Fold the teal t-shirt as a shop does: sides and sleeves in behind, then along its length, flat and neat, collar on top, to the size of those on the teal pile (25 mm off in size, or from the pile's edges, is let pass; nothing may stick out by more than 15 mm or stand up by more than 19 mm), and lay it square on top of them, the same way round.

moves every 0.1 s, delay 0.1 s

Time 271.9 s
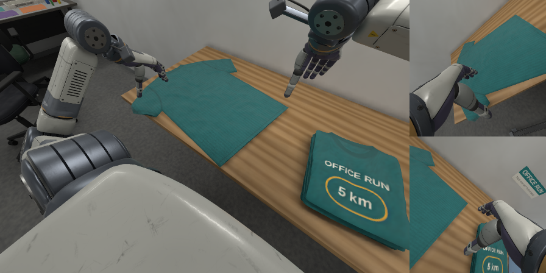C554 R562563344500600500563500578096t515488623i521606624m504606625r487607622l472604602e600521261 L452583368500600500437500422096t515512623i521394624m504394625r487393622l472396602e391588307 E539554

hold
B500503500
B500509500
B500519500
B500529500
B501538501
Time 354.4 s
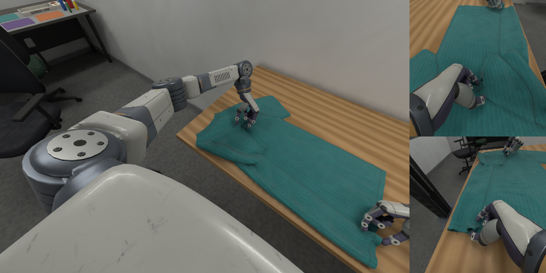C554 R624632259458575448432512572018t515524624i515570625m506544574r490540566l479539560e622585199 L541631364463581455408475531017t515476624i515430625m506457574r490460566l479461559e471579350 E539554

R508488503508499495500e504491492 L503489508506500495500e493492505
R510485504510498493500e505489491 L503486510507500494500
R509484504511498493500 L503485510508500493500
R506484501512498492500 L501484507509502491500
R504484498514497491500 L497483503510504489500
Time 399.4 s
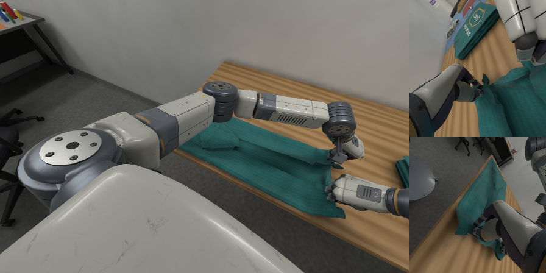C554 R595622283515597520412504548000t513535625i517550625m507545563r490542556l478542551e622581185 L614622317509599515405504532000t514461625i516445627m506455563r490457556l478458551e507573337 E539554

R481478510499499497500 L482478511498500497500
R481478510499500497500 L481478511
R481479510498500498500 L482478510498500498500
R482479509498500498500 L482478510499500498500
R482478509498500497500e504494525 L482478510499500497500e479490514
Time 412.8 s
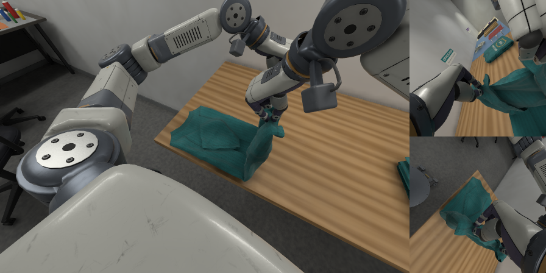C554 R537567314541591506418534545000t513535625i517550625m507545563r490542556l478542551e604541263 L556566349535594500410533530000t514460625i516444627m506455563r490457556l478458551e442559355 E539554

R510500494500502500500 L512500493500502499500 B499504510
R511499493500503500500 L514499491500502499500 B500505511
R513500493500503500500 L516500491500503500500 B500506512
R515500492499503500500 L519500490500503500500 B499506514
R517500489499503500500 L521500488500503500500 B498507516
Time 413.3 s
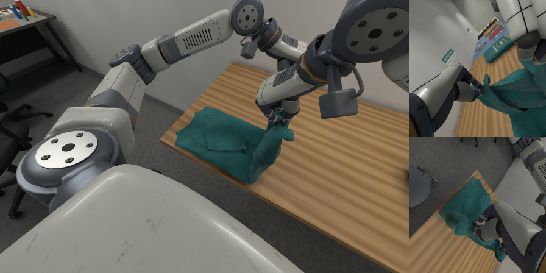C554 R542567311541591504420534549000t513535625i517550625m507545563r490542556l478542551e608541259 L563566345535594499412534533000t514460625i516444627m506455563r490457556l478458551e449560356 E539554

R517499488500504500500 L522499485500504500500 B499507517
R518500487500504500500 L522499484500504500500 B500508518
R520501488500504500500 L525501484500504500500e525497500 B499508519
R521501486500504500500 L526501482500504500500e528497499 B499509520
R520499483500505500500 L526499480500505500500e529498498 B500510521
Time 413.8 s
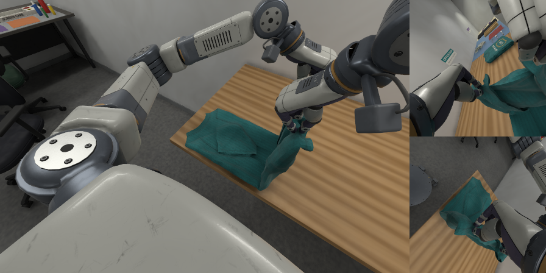C554 R552567305541591501423534554000t513535625i517550625m507545563r490542556l478542551e615543251 L574567337535594496414533539000t514460625i516444627m506455563r490457556l478458551e462559356 E539554

R521499482500505500500 L526499479500505499500e529498497 B500510522
R522500482499505499500 L527500478500505499500 B499510523
R522500482499505499500 L528500477500505500500 B499510524
R522500479500505500500 L528499474500505500500 B500511524
R522500479500505500500 L527500474500505500500 B501511524
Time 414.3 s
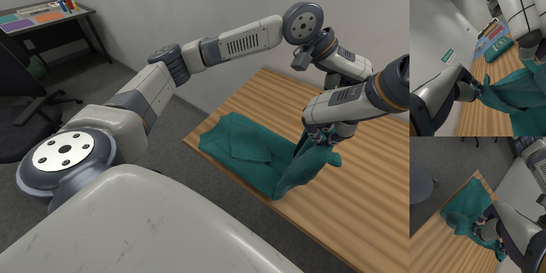C554 R563566296541591497428534560000t513535625i517550625m507545563r490542556l478542551e622544239 L588566326535594493418534546000t514460625i516444627m506455563r490457556l478458551e477558354 E539554

R522500479500505500500 L527501474500505500500 B501511524
R521500479500505500500 L526501473500505500500 B500511524
R520500477500505500500 L525499472500505499500 B501511524
R519500476499506500500 L524499471500506499500e528496488 B501511524
R519500477499506500500 L524500472500506500500 B501510524
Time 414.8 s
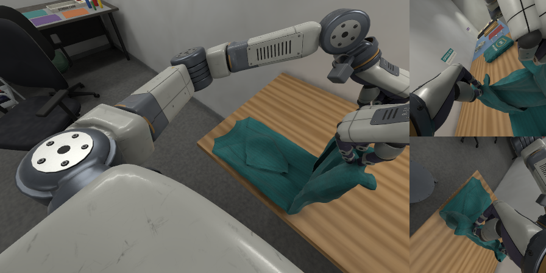C554 R573566284541591494434534567000t513535625i517550625m507545563r490542556l478542551e627546224 L601566312534593490422534553000t514460625i516444627m506455563r490457556l478458551e493557349 E539554

R517500477500505500500 L523500472500505500500 B502510524
R517500477500504500500 L522500472500505500500 B501510523
R516500477500505500500e504499467 L520500472500505500500 B501510522
R514499477500505500500 L517499472500504499500 B502509521
R513499479500504500500 L517500474500504499500 B502509520
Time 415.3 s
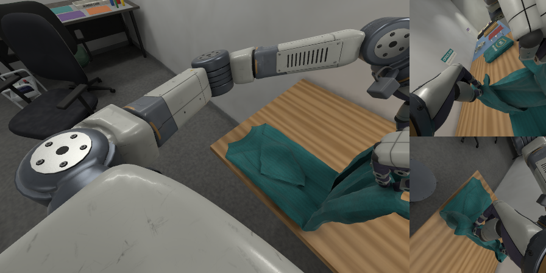C554 R582566273540591490440534572000t513535625i517550625m507545563r490542556l478542551e630547208 L612566298533594487428534560000t514460625i516444627m506455563r490457556l478458551e506556342 E539554

R513500479499504500500 L517500475500504500500 B502509520
R511500480499504500500 L515500476500504500500 B502508518
R510500482500504500500 L513499477500504500500 B502507517
R509500483500503500500 L512499478500503500500e514496487 B502506516
R508500484500503500500 L511499480500503500500e513494488 B502506514
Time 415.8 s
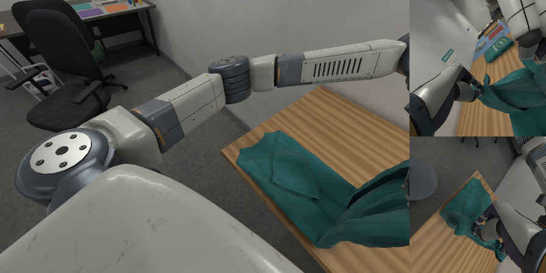C554 R587566263539591488445534576000t513535625i517550625m507545563r490542556l478542551e630547194 L619566286532594485432534565000t514460625i516444627m506455563r490457556l478458551e516555334 E539554

R507500485500503500500 L509500483500503500500 B501505512
R506500488 L507501486 B501505511
R505500489500502500500 L506500486500502500500 B502504510
R504500491 L506500489 B501503508
R504500494500502500500 L505501492500502500500 B500502506
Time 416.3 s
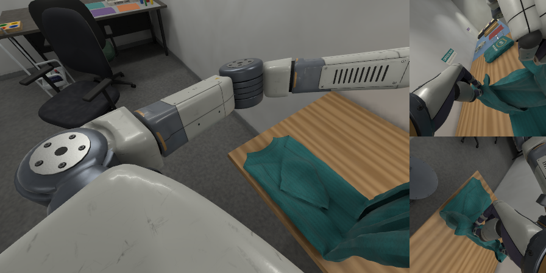C554 R590566257539591486448534578000t513535625i517550625m507545563r490542556l478542551e629548186 L623566278531594484434534567000t514460625i516444627m506455563r490457556l478458551e521554329 E539554

R502500494 L502500493 B501502504
L501499496 B501501502
R500500499 L501500499
hold
hold
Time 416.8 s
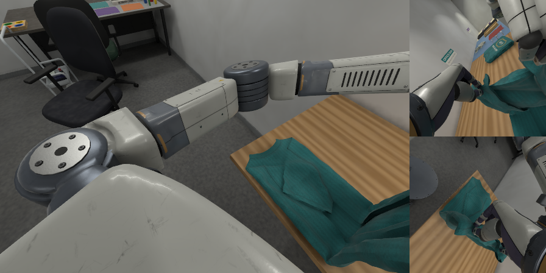C554 R591567254538591486449534579000t513535625i517550625m507545563r490542556l478542551e628547182 L625566275531594483435534569000t514460625i516444627m506455563r490457556l478458551e522554327 E539554

hold
Ri508462475
hold
hold
hold
hold
hold
hold
hold
hold
hold
Li509543474
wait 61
R495501508499500499500 L495501508499500499500e494499508
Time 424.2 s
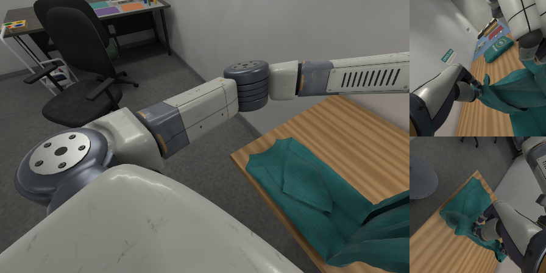C554 R591566254538591486449534579000t513536624i517550625m507545563r490542556l478542551e628547182 L625567275531594483435534569000t514460625i516444627m506455563r490457556l478458551e522554327 E539554

R490503516498500499500 L490503516e486496516
R486505522497500499500 L486505522498500499500e482495520
R486508522497500499500 L486507522497500499500e481499519
R487511519498500498500 L487511519497500498500e481507517
R488515517498500498500 L488515517497500498500
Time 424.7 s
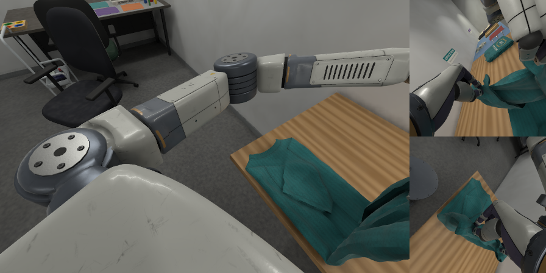C554 R586569262540590482450538578000t513536624i517550625m507545563r490542556l478542551e631547198 L619569283533592481436537567000t514460625i516444627m506455563r490457556l478458551e514554335 E539554

R489517517498500498500 L489517517
R488520518498500499500 L489520518497500499500
R489520518498500499500 L489520518497500499500
R489521518497500498500 L488521517497500498500
R489520517497500498500 L489520517498500498500
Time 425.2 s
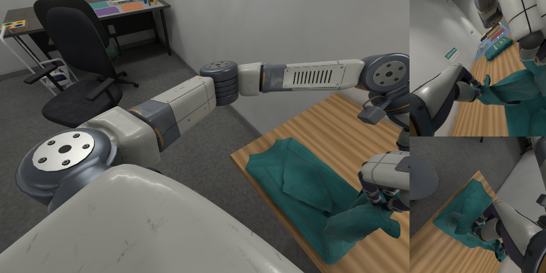C554 R581578271542588479451542576000t513536624i517550625m507545563r490542556l478542551e630551213 L614578292535591476437542566000t514460625i516444627m506455563r490457556l478458551e506564341 E539554

R488520517498500498500 L489521518498500498500
R489520517498500499500 L489520518497500499500
R489521517498500499500 L488521517497500499500
R489521518498500498500 L489521517497500498500
R488520518498500498500 L489520517
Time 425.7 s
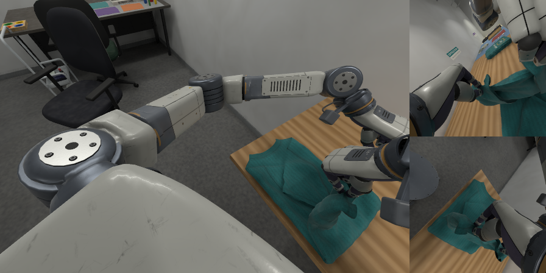C554 R575589279545586474452547574000t513536624i517550625m507545563r490542556l478542551e627556226 L608588301538588472438546563000t514460625i516444627m506455563r490457556l478458551e497574343 E539554

R489520517497500498500 L489520518498500498500
R489520517 L489520518497501498500
R489520517498500498500 L489521518497500499500
R489520517498500498500 L489521517497500499500
R489521517497500498500 L489520517498500498500
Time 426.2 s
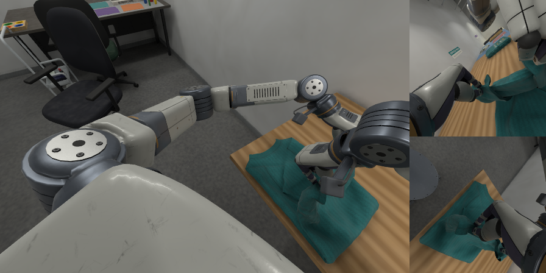C554 R569599288548583471454552572000t513536624i517550625m507545563r490542556l478542551e622560237 L603598309540586469440551561000t514460625i516444627m506455563r490457556l478458551e490583343 E539554

R488521518 L488521518497500498500
R488520518498500499500 L488521517
R489520518498500499500 L488521517497500499500
R489520517498499498500 L489520517497500498500
R489521517498499498500 L489521518
